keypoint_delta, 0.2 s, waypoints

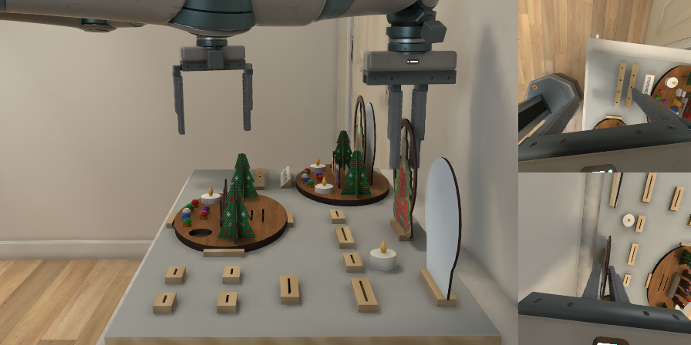R 222 207 890, 0 100 0, -100 0 2, 18. L -97 207 1227, 0 100 0, 97 0 24, 128. Camera 343, 0 24 97, 100 2 0

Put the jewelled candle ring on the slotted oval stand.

R500500499482501500518501500 L500500500
